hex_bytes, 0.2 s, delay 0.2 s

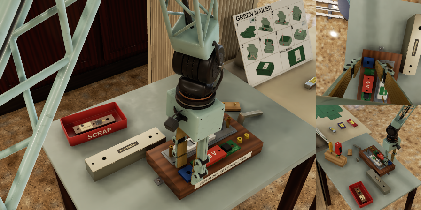R 84 703 599, 0 100 0, -56 0 83, 58. Base. Camera 778, 0 63 78, 100 0 0

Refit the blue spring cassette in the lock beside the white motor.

7FD80180D800800800ABF800800800
